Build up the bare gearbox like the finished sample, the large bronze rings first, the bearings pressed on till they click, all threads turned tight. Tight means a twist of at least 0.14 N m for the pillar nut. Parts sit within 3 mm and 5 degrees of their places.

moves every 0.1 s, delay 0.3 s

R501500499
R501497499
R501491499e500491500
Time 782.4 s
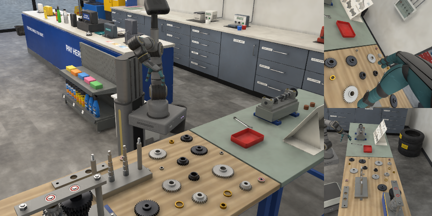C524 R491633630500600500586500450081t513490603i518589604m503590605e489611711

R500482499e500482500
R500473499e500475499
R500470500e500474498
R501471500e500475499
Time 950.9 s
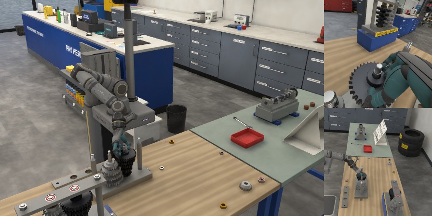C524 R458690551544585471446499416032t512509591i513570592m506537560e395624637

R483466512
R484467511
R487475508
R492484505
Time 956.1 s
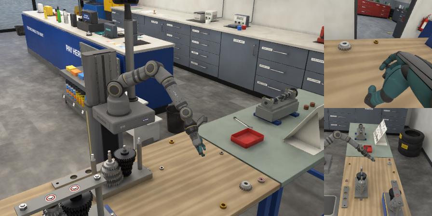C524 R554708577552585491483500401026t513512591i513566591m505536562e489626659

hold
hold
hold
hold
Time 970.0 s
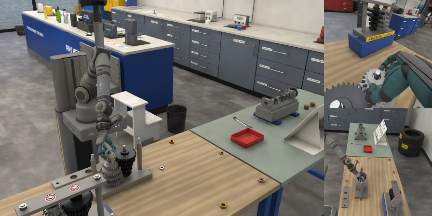C524 R443686539545585473449500414021t514516591i514561592m506538552e422601638

R499508500
R500506500
R500504500
hold
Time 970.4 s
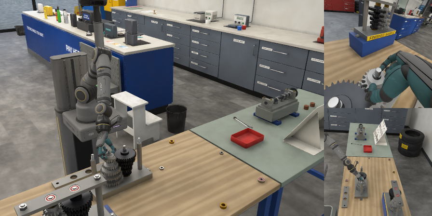C524 R443688539546585474450500413021t514516591i514561592m506538552e424602637

hold
hold
R500501500t500504499i501495499
Rt499500500i500499500
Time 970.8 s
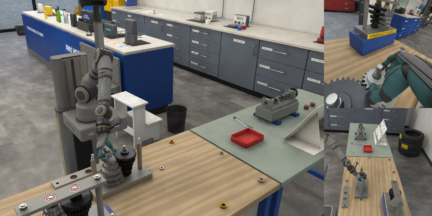C524 R443690539546585474450500413021t514516591i514561592m506538552e426604637

Rt500499500i500501500
Rt500498500i500502500
Rt500497500i500502500
Rt499496500i499502500
Rt498495500i499506499m500499504
Rm500498506
Rt500497500m500498506
Ri500501500m500500505
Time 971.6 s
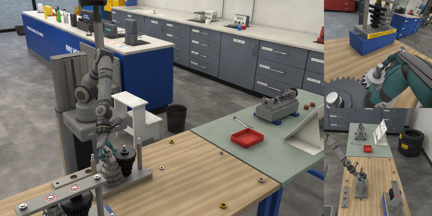C524 R443690539546585474450500413025t514513591i513564592m506538552e426604637

R498498500m500501504
R497495501m499501504
R493488503
R488478506
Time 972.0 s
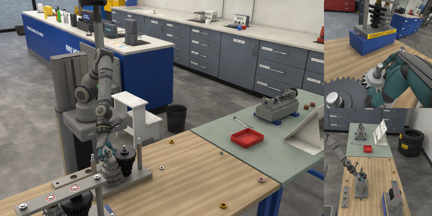C524 R443690539546585474450500413031t513509591i513570591m506536559e426604637

R486469511500499500500t500505500i500495500
R488464516500497500500
R497467522500494500500i500498500
R511474527500491500500t500503499i500497499m500500499
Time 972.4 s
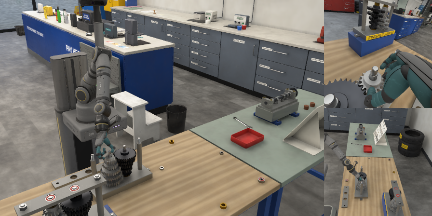C524 R441686540546585474450500414031t513509591i513569591m505537562e422601639

R527484532501487500500t501500500i500499500m501500500
R539491536501484500500t500500499i500497500
R545495538501482500500t501504499i501494499m500500498
R548496539500482500500t500499500i500499500m499500500
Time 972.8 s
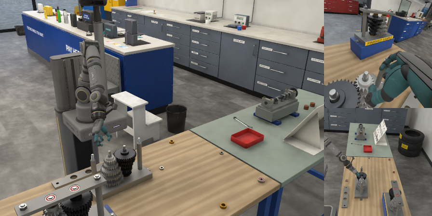C524 R440674548547585476455500411024t513514591i513565591m505537562e407594646

R549497539500482500500t500500501i500502500m500500501
R550497539500482500500m500500501
R550497539500481499500
R549497539501481499500
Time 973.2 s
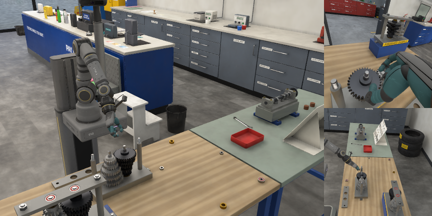C524 R455672561551585487475500403020t513516590i514561591m505537561e397593649

R549497538501481500500
R549497538500482500500
R548499538500482500500
R544503538500482499500
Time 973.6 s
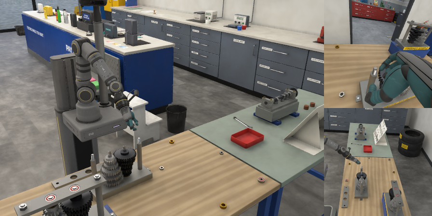C524 R473671576553585498497500400023t513515591i514564591m505537562e397593649

R538512538501483499500
R530523538500485499500
R522534538500487500500
R516542539500488500500
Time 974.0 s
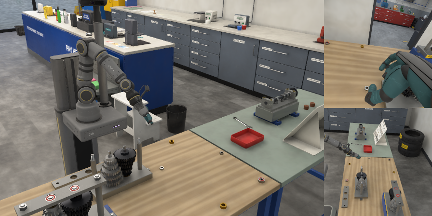C524 R490670591551585510520500402023t513515591i514564591m505537562e404593651

R512546538501489500500
R511548538501489500500
R511548538501489499500
R511549538500489499500
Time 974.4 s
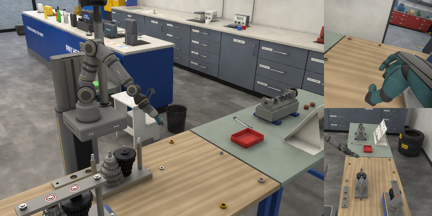C524 R500681605549585519537500407023t513515591i514564591m505537562e413595654

R511547536500490500500
R510543533500491500500e535525518
R508535527500492500500e528523516
R505525519500494500500
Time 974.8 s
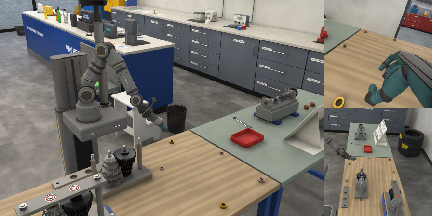C524 R504699619546585526549500413023t513515591i514564591m505537562e426601658

R503515511
hold
hold
hold
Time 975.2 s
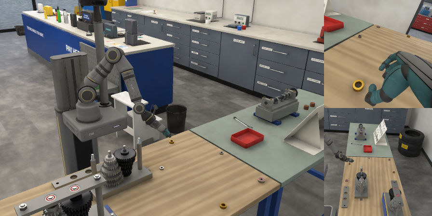C524 R507712630543585530558500418023t513515591i514564591m505537562e437609664

hold
hold
hold
R499499498
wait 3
R502503500
